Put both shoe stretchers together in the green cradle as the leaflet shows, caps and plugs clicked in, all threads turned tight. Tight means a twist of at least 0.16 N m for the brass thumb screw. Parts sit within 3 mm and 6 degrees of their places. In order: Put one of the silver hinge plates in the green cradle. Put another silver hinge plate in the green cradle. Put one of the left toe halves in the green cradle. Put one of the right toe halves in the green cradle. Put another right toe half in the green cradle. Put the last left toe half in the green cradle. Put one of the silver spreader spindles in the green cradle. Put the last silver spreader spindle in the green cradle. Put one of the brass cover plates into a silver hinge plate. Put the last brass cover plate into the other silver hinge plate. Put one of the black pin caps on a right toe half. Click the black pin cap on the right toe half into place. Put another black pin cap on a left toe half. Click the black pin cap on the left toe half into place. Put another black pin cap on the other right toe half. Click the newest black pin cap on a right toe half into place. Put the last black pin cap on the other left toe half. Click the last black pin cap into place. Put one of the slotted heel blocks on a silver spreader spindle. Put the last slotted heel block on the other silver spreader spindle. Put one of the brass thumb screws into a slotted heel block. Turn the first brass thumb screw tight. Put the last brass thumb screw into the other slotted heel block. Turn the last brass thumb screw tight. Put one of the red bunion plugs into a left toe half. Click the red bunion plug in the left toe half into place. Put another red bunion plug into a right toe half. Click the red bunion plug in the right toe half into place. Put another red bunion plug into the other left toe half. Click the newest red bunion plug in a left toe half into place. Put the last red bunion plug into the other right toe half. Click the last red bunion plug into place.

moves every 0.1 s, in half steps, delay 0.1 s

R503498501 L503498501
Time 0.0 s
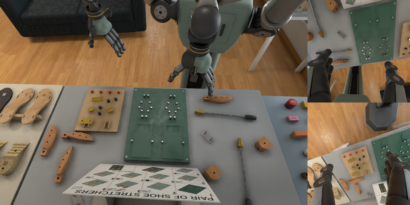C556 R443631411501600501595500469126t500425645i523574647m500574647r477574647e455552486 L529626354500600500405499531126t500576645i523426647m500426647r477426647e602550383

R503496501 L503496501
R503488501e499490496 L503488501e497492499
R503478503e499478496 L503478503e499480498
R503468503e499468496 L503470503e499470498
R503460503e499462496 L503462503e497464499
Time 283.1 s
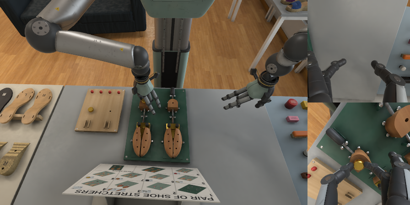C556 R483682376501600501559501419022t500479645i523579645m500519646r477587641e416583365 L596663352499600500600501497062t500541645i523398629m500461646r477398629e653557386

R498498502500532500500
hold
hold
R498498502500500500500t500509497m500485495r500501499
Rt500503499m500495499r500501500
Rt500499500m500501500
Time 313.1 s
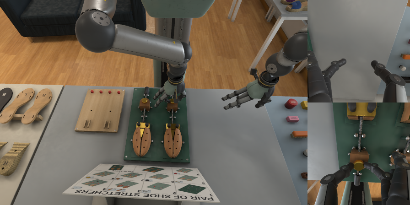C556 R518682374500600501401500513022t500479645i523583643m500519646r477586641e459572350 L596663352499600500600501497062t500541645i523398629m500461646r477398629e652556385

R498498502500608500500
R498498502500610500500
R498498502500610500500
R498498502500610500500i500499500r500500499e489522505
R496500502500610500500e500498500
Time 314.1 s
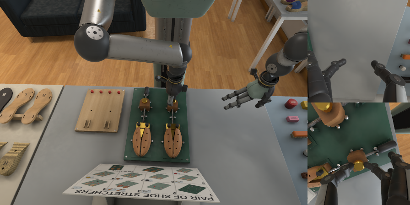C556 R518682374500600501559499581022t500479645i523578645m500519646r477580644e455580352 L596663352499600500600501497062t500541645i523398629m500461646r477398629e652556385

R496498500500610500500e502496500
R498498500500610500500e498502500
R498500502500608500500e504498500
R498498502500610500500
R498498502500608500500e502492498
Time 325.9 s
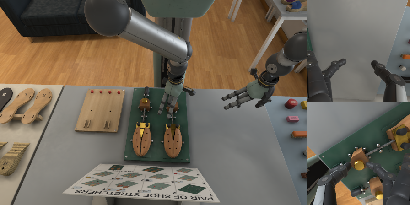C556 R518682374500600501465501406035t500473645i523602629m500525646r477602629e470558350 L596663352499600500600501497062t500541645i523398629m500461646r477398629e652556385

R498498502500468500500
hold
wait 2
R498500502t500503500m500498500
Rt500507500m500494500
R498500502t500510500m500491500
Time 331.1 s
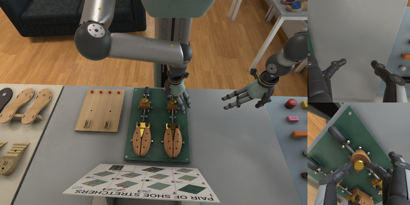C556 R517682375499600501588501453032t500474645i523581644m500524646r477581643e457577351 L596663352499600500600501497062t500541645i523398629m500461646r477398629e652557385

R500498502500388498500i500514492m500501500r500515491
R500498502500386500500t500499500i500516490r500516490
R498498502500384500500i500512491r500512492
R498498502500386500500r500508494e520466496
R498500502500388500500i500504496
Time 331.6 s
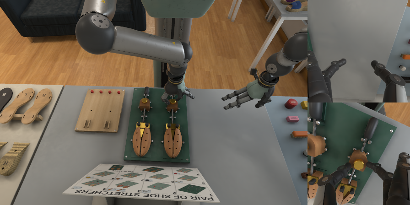C556 R518682374500600501584499555035t500473645i523598633m500526646r477600632e461569350 L596663352499600500600501497062t500541645i523398629m500461646r477398629e652557385

R498498502500384498500i500502498r500502498
R498498502500386498500i500505495e522464499
R498498502500386500500
R500498502498386500500r500503498
R498500502500384500500
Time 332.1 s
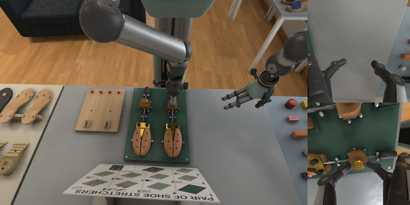C556 R518682374500600501490499599035t500472645i523598634m500526646r477600631e468560350 L596663352499600500600501497062t500541645i523398629m500461646r477398629e652557385

R498500502500388500500r500502498e506494499
R498498500500386498500e498500498
R498498502500384498500e498502498
R498498502500386500500e502500500
R498498502500388500500e496506499
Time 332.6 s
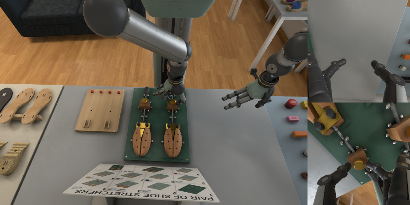C556 R518682374500600501407499537035t500472645i523598633m500526646r477603629e469559350 L596663352499600500600501497062t500541645i523398629m500461646r477398629e652557385

R498498502498388500500
R498500502498392500500e500504498
R498498502500410500500
R498500502500438500500
R498500502500468498500
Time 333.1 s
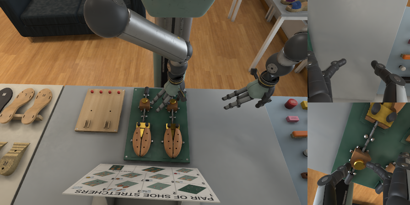C556 R517682374499600501416500446035t500472645i523598633m500526646r477603629e470558350 L596663352499600500600501497062t500541645i523398629m500461646r477398629e652556385

R498498502
R496498500500500500500
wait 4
R498500502t500503500m500497500
Rt500507500m500494500
Rt500510500m500491500
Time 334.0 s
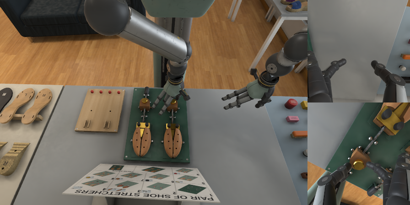C556 R518682374500600501421501439033t500473645i523598633m500525646r477603629e470558350 L596663352499600500600501497062t500541645i523398629m500461646r477398629e652556385

R498500502t500503500m500499500
Rt500507497i500503497m500489496r500498502
R496500502500504500500t500517493i500501499m500474488r500494505
R496500502500522500500t500525488i500498502m500462479
R498498502500546500500i500496503m500464480r500494505
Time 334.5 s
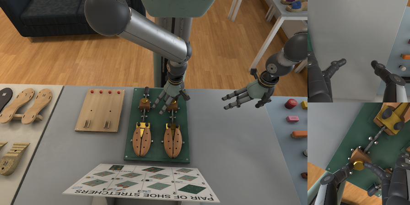C556 R517682374500600501418501442022t500479644i523596635m500519645r477599632e469559350 L596663352499600500600501497062t500541645i523398629m500461646r477398629e652556385

R498498502500574500500t500525488i500495503m500464480r500494505
R498498502500594500500i500495503r500494505
R498498502500602500500i500494504r500493505
R498498502500606500500i500493504
R498498502500608500500
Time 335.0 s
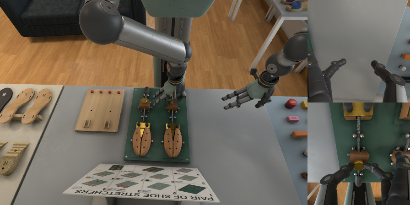C556 R518682374500600501402500518021t500480644i523589640m500519645r477591639e463567350 L596663352499600500600501497062t500541645i523398629m500461646r477398629e652556385

R498498502500608500500i500495503r500497502
R498498502500606500500t500524489i500495502r500497502e482526502
R498500502500606500500
R498500502500606500500
R498498502500606500500i500497501
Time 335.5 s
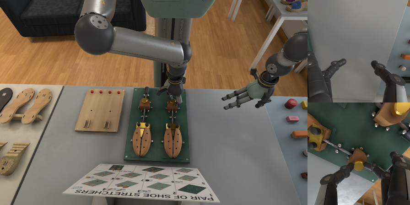C556 R518682374500600501464499593021t500480644i523580644m500519645r477586642e457575351 L596663352499600500600501497062t500541645i523398629m500461646r477398629e652557385

R496498502500606502500e491524505
R498498502500606502500
R498498502498608500500
R496500502498606500500e498502500
R498498500500606500500e504494500
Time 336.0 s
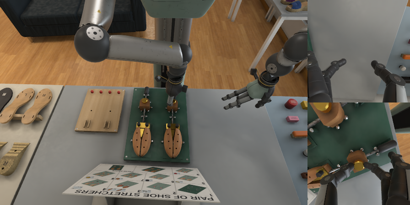C556 R518682375500600501561499579021t500480644i523578645m500519645r477586642e455581352 L596663352499600500600501497062t500541645i523398629m500461646r477398629e652557385

R498498500500602500500e498506502
R498498502500582500500e502498500
R496498502500560500500e506488497
R498498502500532500500
hold
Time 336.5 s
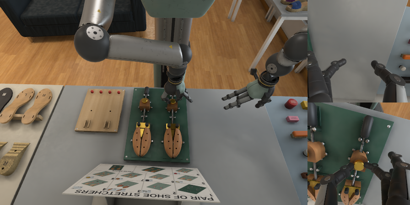C556 R518682374500600501599500516021t500480644i523578645m500519645r477586642e455580352 L596663352499600500600501497062t500541645i523398629m500461646r477398629e652557385

hold
hold
R496498502500516500500
R496498502500530500500
R496498502498524500500
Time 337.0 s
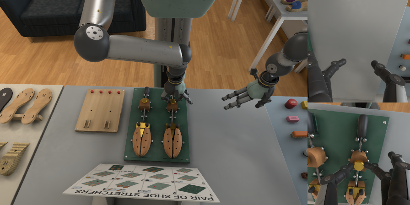C556 R518682374500600502600500505021t500480644i523578645m500519645r477586642e454581352 L596663352499600500600501497062t500541645i523398629m500461646r477398629e652557385

hold
hold
R498498502500510502500
R498498502500520502500
R496498502500522500500
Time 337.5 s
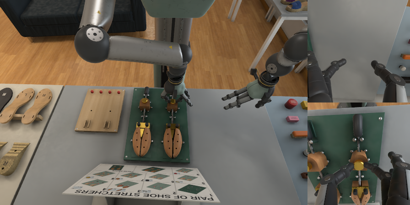C556 R518682374500600501600500494021t500480644i523578645m500519645r477586642e455582352 L596663352499600500600501497062t500541645i523398629m500461646r477398629e652557385

R496498502500518500500
R496498502500510500500
R496498502500502500500
R498498502500490500500
R498498502500482500500
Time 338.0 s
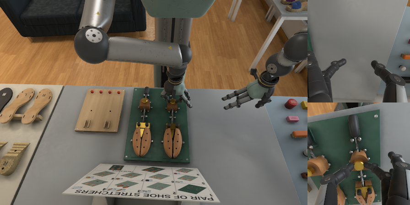C556 R518682374500600501600500490021t500480644i523578645m500519645r477586642e454582352 L596663352499600500600501497062t500541645i523398629m500461646r477398629e652557385

R496498502498478500500
R496498500498480500500
R498498500500488500500
Rt500519492i500498501m500470486e504492498
Rt500513496i500496502m500479492r500499501
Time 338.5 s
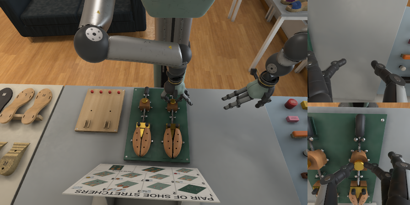C556 R517682374500600501600500504021t500480644i523578645m500519645r477586642e454581352 L596663352499600500600501497062t500541645i523398629m500461646r477398629e652557385

Rt500510497i500498501m500483494r500499500
Rt500508498m500487496
Rt500503499i500501499m500495499r500501499
Rt500501500i500502499m500500499r500505497
Rt500500499m500500499r500503498
